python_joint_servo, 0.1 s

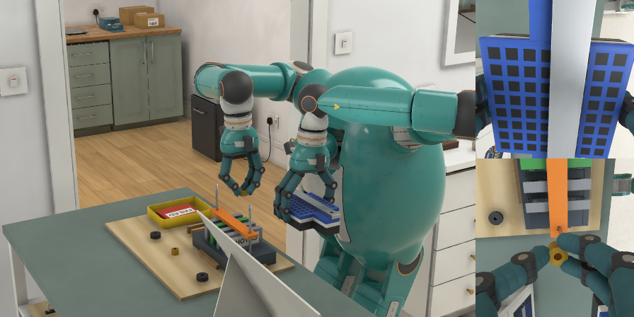R joints 110 17 -66 69 100 -100 -103, 428 108 209, -6 0 -100, -100 1 6, 6, tips 0 -12 145, 12 10 146, -12 12 146. L joints 103 89 -78 125 107 -86 57, 370 269 202, 6 -1 -100, -100 2 -6, 95, tips 0 58 146, 12 -54 147, -12 -54 147. Torso joints 478. Base. Camera 1219 1401 797, -49 -81 -32, -86 52 0
right.servo_j([1.914, 0.289, -1.159, 1.206, 1.746, -1.746, -1.789])
right.gripper.move(0.006)
right.move_thumb(0.000, -0.012, 0.145)
right.move_index(0.012, 0.010, 0.146)
right.move_middle(-0.012, 0.012, 0.146)
left.servo_j([1.806, 1.555, -1.360, 2.180, 1.873, -1.499, 0.988])
left.gripper.move(0.095)
left.move_thumb(0.000, 0.058, 0.146)
left.move_index(0.012, -0.054, 0.147)
left.move_middle(-0.012, -0.054, 0.147)
torso.move(0.478)
base.move(0.000, 0.000, 0.000)

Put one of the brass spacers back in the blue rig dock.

right.servo_j([1.900, 0.270, -1.160, 1.233, 1.738, -1.730, -1.751])
right.gripper.move(0.000)
right.move_thumb(0.000, -0.001, 0.140)
right.move_index(0.012, 0.002, 0.143)
right.move_middle(-0.012, 0.004, 0.143)
left.servo_j([1.807, 1.553, -1.360, 2.178, 1.874, -1.501, 0.989])
left.gripper.move(0.081)
left.move_thumb(0.000, 0.045, 0.147)
left.move_index(0.012, -0.045, 0.147)
left.move_middle(-0.012, -0.044, 0.147)
